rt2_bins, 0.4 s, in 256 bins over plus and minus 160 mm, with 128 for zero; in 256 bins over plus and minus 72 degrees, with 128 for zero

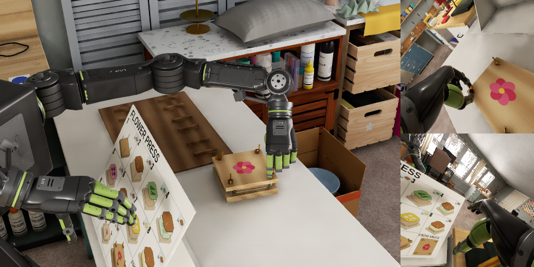R 451 -118 266, 36 21 -91, 78 46 42, 96, tips 15 -12 123, 21 106 124, 4 107 125, -13 107 122, -28 105 102. L 588 395 70, -1 1 -100, -38 93 1, 6, tips 15 -31 124, 22 -61 125, 7 -44 74, -10 -40 66, -21 -39 59. Base. Camera 918 -630 870, -39 75 -54, 90 44 -4

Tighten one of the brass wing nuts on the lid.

0 128 129 128 128 128 128 0 128 128 128 128 128 128 128 128 128 128 128 128 128 128 128 127 128 138 127 127 176 237 136 132 130 128 124 129 128 128 128 128 128 128 128 128 128 128 128 128
